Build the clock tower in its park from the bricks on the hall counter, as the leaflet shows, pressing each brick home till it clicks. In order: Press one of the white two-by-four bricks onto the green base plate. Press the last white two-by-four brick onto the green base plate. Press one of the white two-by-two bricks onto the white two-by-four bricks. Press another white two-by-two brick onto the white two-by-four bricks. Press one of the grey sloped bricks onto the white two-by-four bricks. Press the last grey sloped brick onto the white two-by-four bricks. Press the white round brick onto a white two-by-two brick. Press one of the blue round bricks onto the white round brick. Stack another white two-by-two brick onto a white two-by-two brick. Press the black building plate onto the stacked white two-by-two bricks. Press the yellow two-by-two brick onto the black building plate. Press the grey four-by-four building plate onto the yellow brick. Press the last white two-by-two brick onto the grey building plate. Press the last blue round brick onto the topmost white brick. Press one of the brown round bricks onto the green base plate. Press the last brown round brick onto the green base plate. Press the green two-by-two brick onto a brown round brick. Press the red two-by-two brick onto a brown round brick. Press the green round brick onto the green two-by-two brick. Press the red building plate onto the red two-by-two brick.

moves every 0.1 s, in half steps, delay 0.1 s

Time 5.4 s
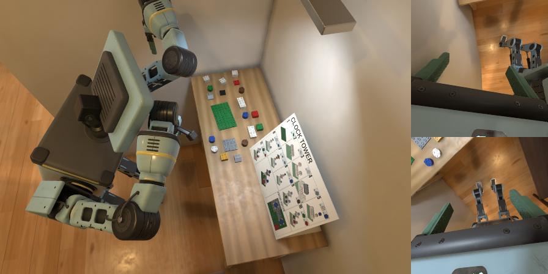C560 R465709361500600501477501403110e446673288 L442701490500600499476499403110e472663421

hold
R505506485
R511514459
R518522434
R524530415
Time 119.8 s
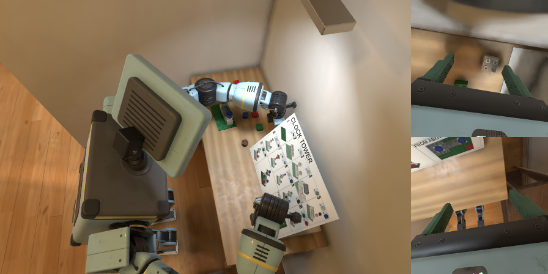C560 R538733295500600501511501401110e500694229 L579771415519598502508500400094e494719433

L497526497
L499530499
L500528500
L500518500
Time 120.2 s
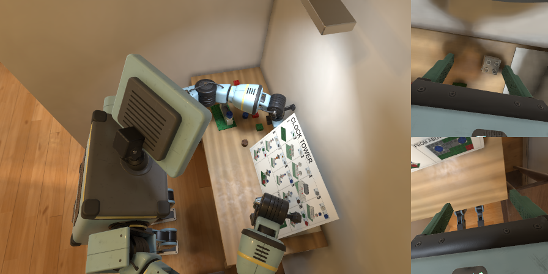C560 R538733295500600501511500401110e500694229 L579776415519598502508500400094e494722433

hold
hold
L500498500500500500460
L500500500500500500460
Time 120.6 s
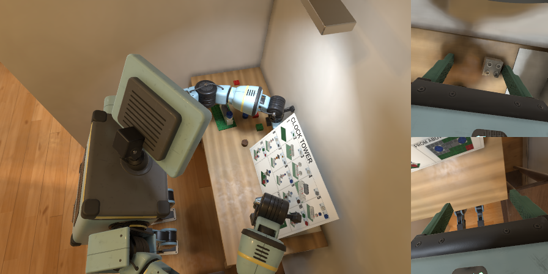C560 R538733295500600501511501401110e500694229 L579778415519598502508500400092e494722433

L500500500500500500460
L500500500500500500460
L500500500500500500460
L500500500500500500460
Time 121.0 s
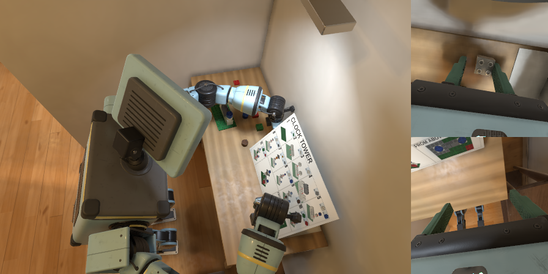C560 R538733295500600501511501401110e500694229 L579778415519598502508500400035e494722433

L500500500500500500469
hold
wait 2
L500478500
L493458504500498500500
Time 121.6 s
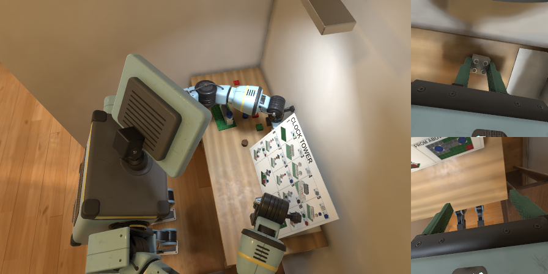C560 R538733295500600501511500401110e500694229 L579778415519598502508500400030e494722433

L468452519500496500500
L442458536499494501500
L426462546499494501500
L421466549499494501500
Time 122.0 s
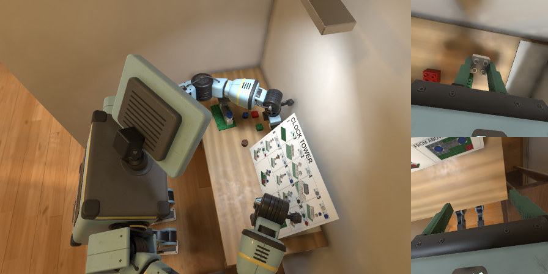C560 R538733295500600501511501401110e500694229 L571767420519598502511500401030e486718447

L418468549499494501500
L418468549499494501500
L420468551499494501500
L418468552500494503500
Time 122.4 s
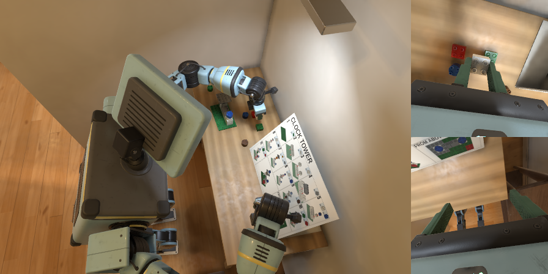C560 R538733295500600501511501401110e500694229 L553760431519598503516500401030e471716463

L418470549500494503500
L419468548499494501500
L420468551500494500500
L420468551500494500500e422482536
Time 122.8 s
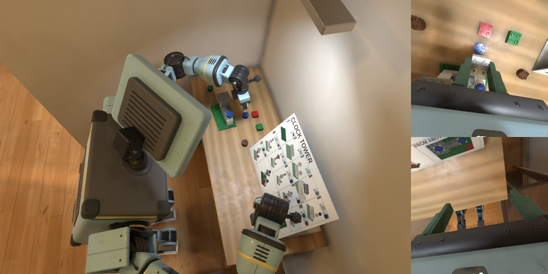C560 R538733295500600501511501401110e500694229 L535752442519598504520500402030e454714474

L426472546499494501500
L433478542500494503500
L446494534500496503500
L462506522
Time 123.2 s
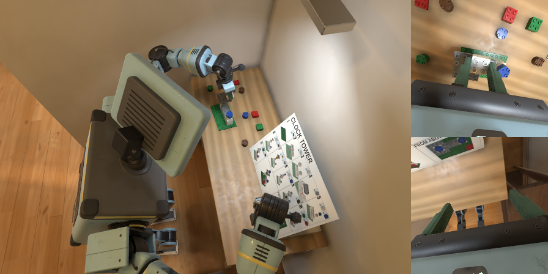C560 R538733295500600501511501401110e500693229 L521747451519598505524500403030e442712478

L481520512500498500500
L494522503
L500514500
hold
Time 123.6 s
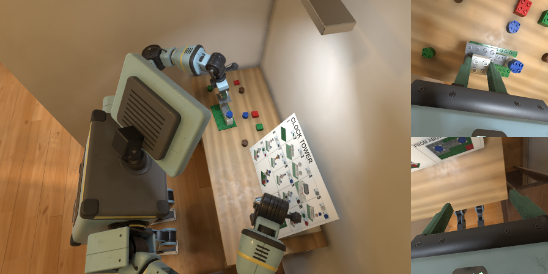C560 R538733295500600501511501401110e500693229 L516751454518598505525500403030e436712480

hold
L500500500
hold
L500504500
L501508501
L501510501
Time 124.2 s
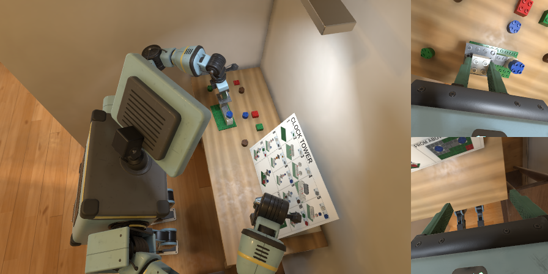C560 R538733295500600501511501401110e500693229 L516751454518598505525500403030e435712480

L500510500
L499510499
L499516499
L499522499
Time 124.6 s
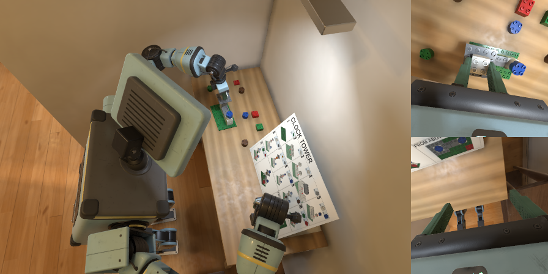C560 R538732295500600501511501401110e500693229 L516752454519598505525500403030e435713480

L500526500
hold
L497526500
hold
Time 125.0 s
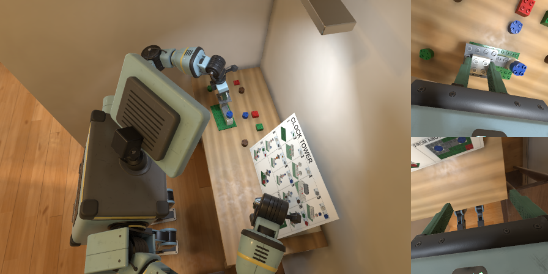C560 R538733294500600501511501401110e500693229 L516754454520598505525500403030e435713480

hold
L500510500
L500504500499500504513
L499502499
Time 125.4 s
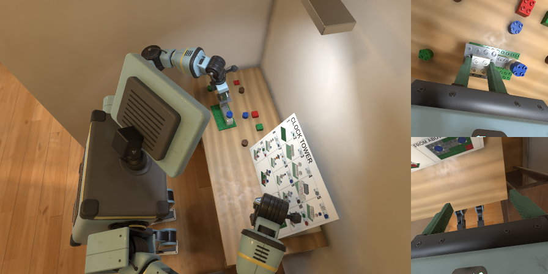C560 R538733295500600501511501401110e500693229 L516754454519598505525500403034e435713480

hold
hold
L500496500
L501478501
L504460498500500500503
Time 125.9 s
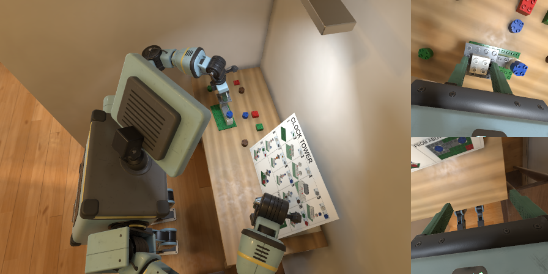C560 R538732295500600501511500401110e500693229 L516753454518598505526500403043e436713480

L518460490499504504500
L538478480499510510500
L556514473500512511500e574500476
L566546468500510511500e577506471
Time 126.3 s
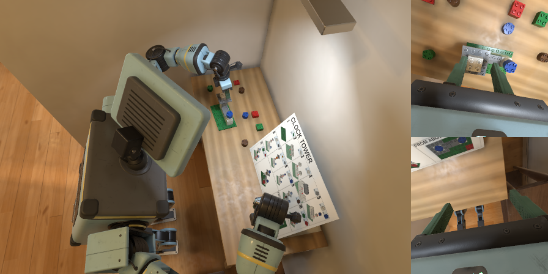C560 R538732295500600500511500401110e500693229 L522747451514599503521500402046e447712477

L568560465498510511500
L567562467498512511500
L561566470499512510500
L553562473499510507500
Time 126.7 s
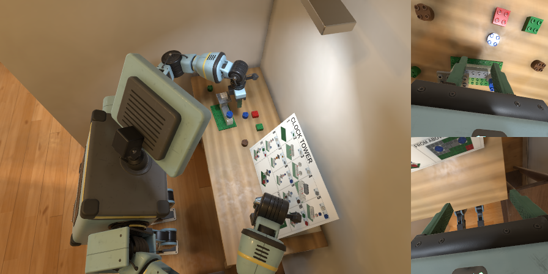C560 R538733295500600500511500401110e500693229 L536760444505600501512500401046e464716468

L538556480499508507500
L521544489500506506500
L510524495
hold
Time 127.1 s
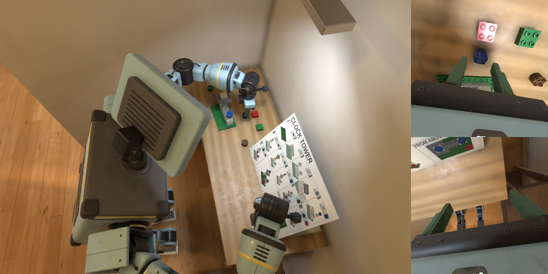C560 R538733295500600500511500401110e500693229 L543771440499600500507500400046e470719463

hold
hold
L500516500
L500530500
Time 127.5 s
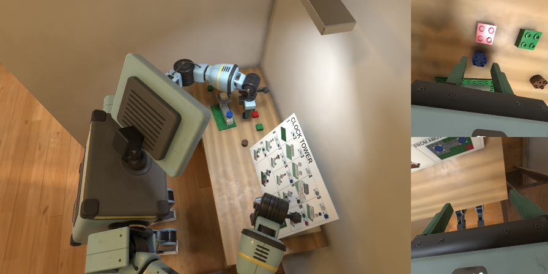C560 R538733295500600501511501401110e500693229 L544771440500600500507500400046e470720463

L500534500
L500528500
L500516500
L500504500
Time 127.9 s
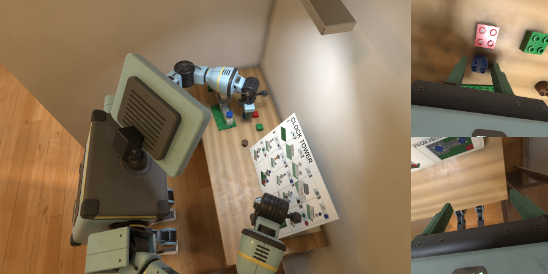C560 R538733295500600501511500401110e500693229 L544777440499600500507500400046e470722463

L500500500
L500500500500500500460
L500500500500500500460
L500500500500500500460
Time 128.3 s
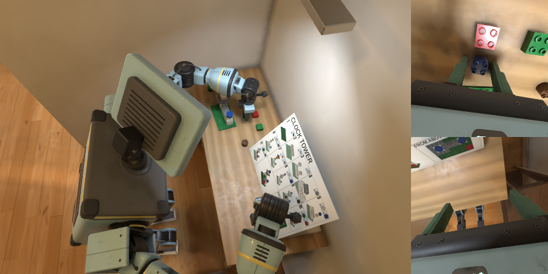C560 R538733295500600501511500401110e500693229 L544778440500600500507500400031e470722463

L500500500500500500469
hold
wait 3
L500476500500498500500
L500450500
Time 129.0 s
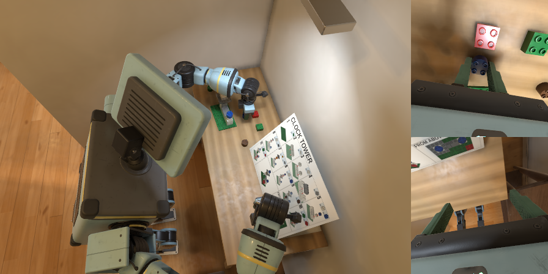C560 R538733295500600501511500401110e500693229 L544776440500600500507500400030e470722463

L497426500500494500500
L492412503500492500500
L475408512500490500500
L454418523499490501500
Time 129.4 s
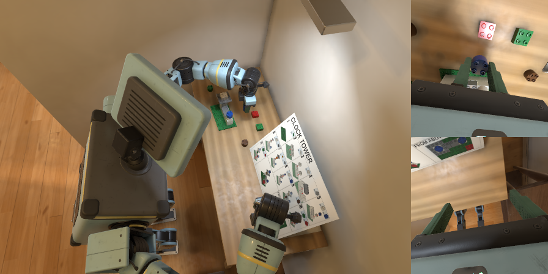C560 R538733295500600501511501401110e500693229 L541758441500600501513501401031e469715465

L436434533499488501500e446472537
L425448539500488500500
L421458541500490500500
L426468538499492501500
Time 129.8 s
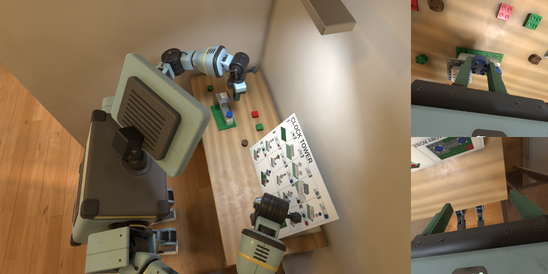C560 R538733295500600501511501401110e500693229 L527746448501600500520500402030e459711471

L442484530499492501500
L458502521499494501500
L478516512
L493522504501498501500
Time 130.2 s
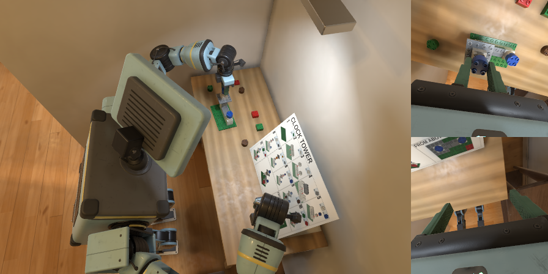C560 R538733295500600501511501401110e500693229 L516744454500600500525500403030e445711477

L500516500
L500506500500500500500
hold
hold
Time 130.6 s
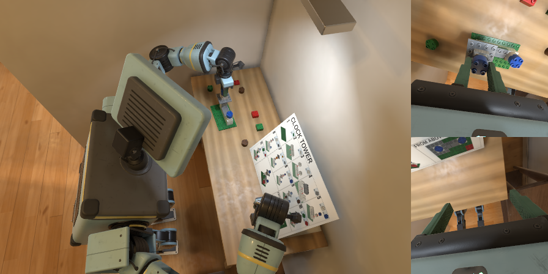C560 R538733295500600501511501401110e500693229 L515747454500600500526500403030e445711477

L500502497
L500506497
L499508499
L500510500
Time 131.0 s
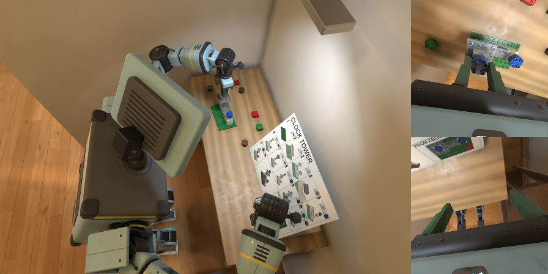C560 R538733295500600501511501401110e500693229 L515747454500600500526500403030e445711477

L500510500
L500512500
L500518500
L500524500
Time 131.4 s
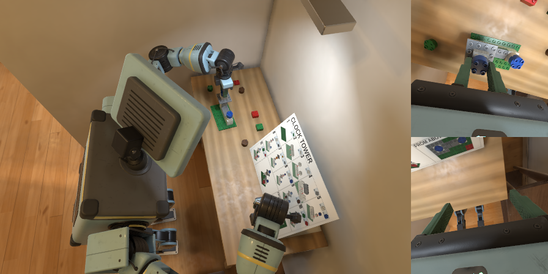C560 R537732294500600501511501401110e500693229 L515748454501600501526500403030e444712478

hold
hold
L500512500
L500500500
L500494500497500506500
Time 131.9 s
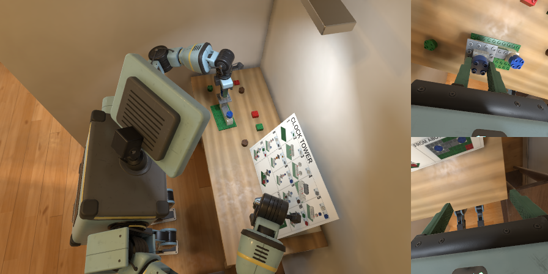C560 R538733295500600501511501401110e500693229 L515748454501600501526500403030e444712478

L503488500497500506500
L503492500
hold
L501502501
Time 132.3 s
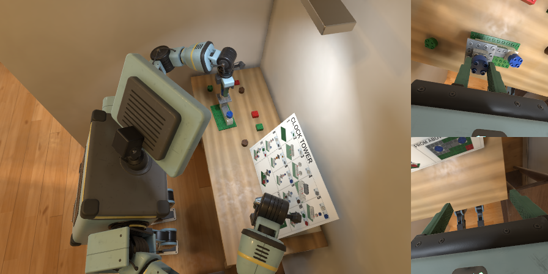C560 R538733295500600501511501401110e500693229 L516747454497600499526500403030e446711477

hold
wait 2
L499502499
L497504500
L497506500
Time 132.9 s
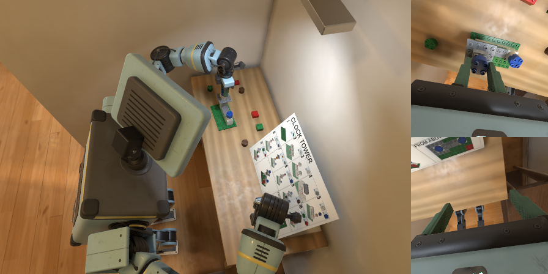C560 R538733295500600501511501401110e500693229 L516747454498600499526500403030e446712477

L500508500
L500512500
L500512500
L500516500499500501500
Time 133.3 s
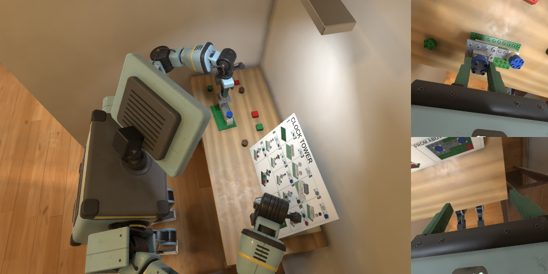C560 R538732295500600501511501401110e500693229 L516748454498600499526500403030e445712477

L500522500
hold
hold
L500510500
L500502500499500501513
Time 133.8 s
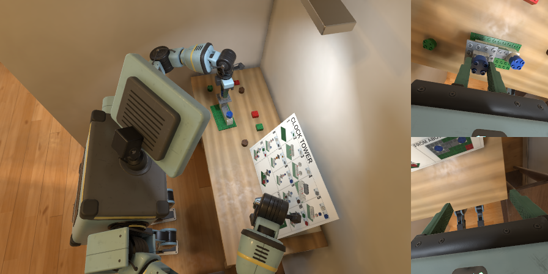C560 R538733294500600501511501401110e500693229 L516749454498600499526500403030e445712477

hold
hold
L499498499
L500494500
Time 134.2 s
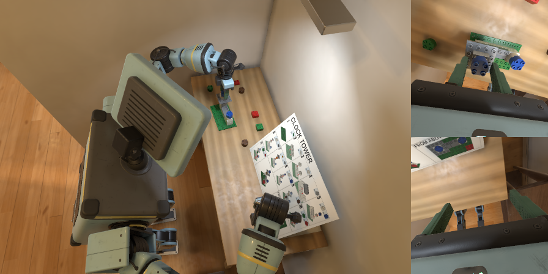C560 R538733295500600501511500401110e500693229 L516749454497600499526499403043e445712477

L500478500
L503462503500500500503
L515460514503498497500
L526472527504494493500e508486497
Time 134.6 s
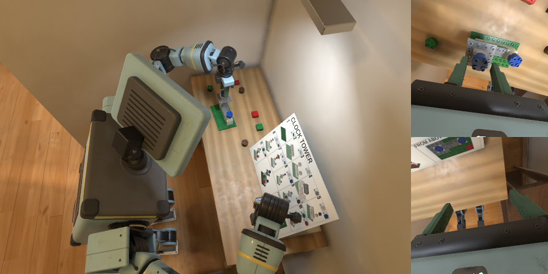C560 R538732295500600501511500401110e500693229 L516744454498600499526499403046e447711477

L540506543504492490500e508494497
L551540554504492490500
L554558556504494490500
L554562556505494489500
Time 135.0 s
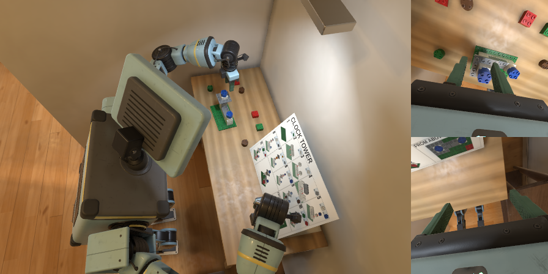C560 R538732295500600501511501401110e500693229 L524745463504600501531500405046e449710476

L553562555505492489500
L551562554505492489500
L547562552505494489500
L541560544504494490500
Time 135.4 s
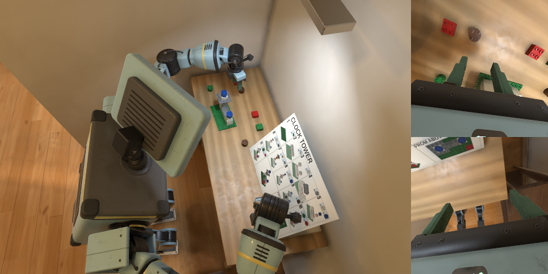C560 R538733295500600501511500401110e500693229 L537760476512599505537500407046e454716474

L529552530503494491500
L517540516
L506522508501498496500
L501508501
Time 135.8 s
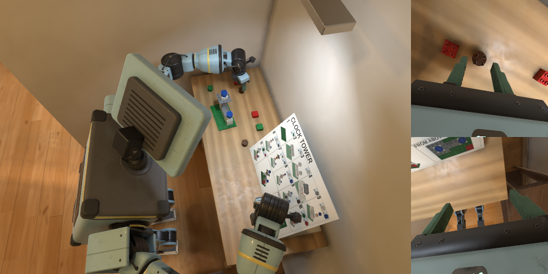C560 R538733295500600501511500401110e500693229 L542771482516598507539500408046e456719472

hold
hold
L503514500
L504530498
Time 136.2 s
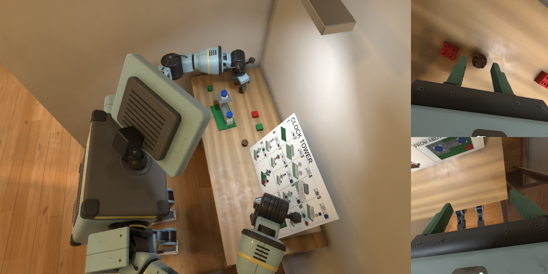C560 R538733295500600501511501401110e500693229 L542771482518598507540500408046e456719472

L503534500
L501528501
L500516500
hold
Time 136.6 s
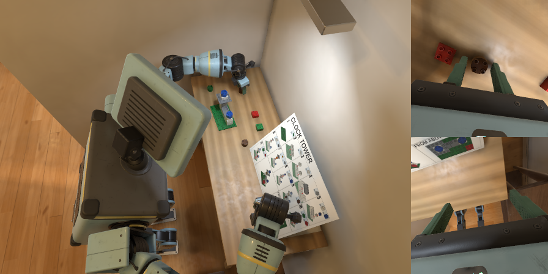C560 R538733295500600501511500401110e500693229 L543777482517598507540500408046e456721472

hold
L500500500500500500460
L500500500500500500460
L500500500500500500462
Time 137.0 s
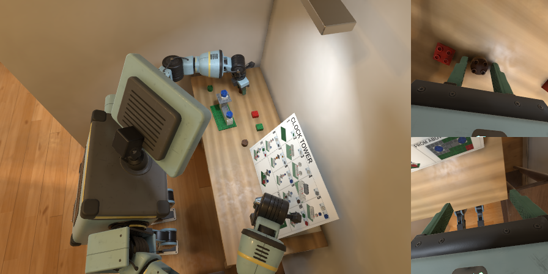C560 R538733295500600501511501401110e500693229 L543778482517598507540500408032e456721472

hold
hold
hold
L497478500
L487458502
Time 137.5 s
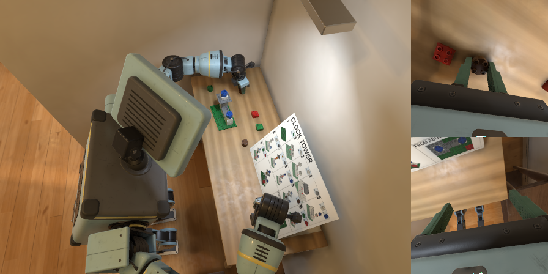C560 R538733295500600501511500401110e500693229 L543776482518598507540500408030e456721472

L453460506500502500500
L420476510500504500500
L400486513499504501500
L394492513499504501500
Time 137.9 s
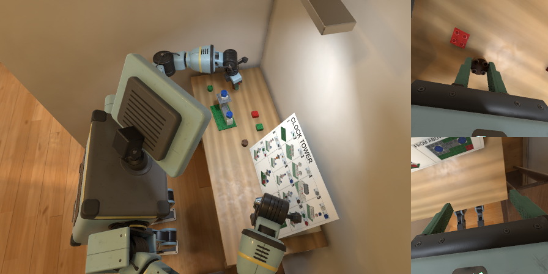C560 R538733295500600501511501401110e500693229 L528770484518598508538500408030e441718478

L394492513499506501500
L394492510499506501500
L397492499499504501500
L405492482499504501500
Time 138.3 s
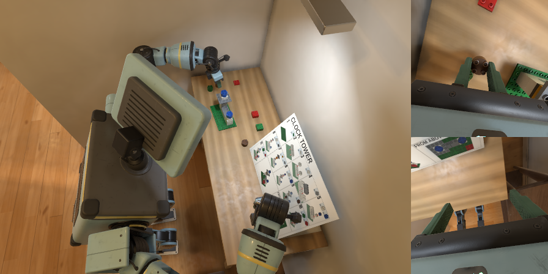C560 R538733295500600501511501401110e500693229 L505768485518598507535500406030e418713482

L440490447499506501500
L479490414
L508490401499504501500
L525492397499506501500
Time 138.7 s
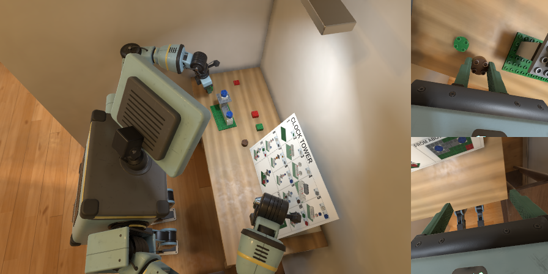C560 R538733295500600501511501401110e500693229 L498765469518598506531500405030e412711482

L529494399
L528494400500504500500
L528498406499506499500e566512496
L526506414e563508494
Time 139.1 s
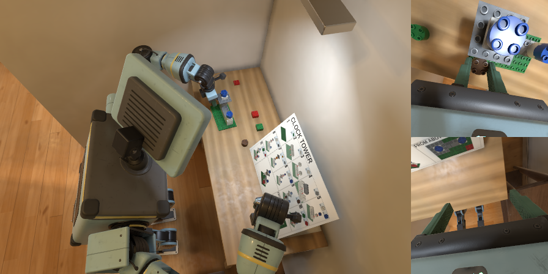C560 R538732295500600500511500401110e500693229 L504764448518598506528500404030e427714481

L517524441500504500500
L508542471
L504540490
L500532497
